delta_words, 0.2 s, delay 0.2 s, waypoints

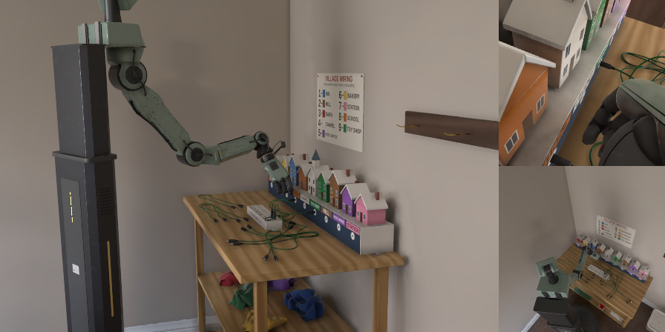R 160 530 2380, 29 92 26, 30 17 -94, 16, tips 21 31 129, 23 81 130, 8 52 84, -13 50 73. Base. Camera 613, 0 17 99, 100 2 0

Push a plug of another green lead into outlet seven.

R left 30 up 40 near 50 ccw 8 tipright 1 open 1t501500499i500500500m500500504r500498506 B500500500
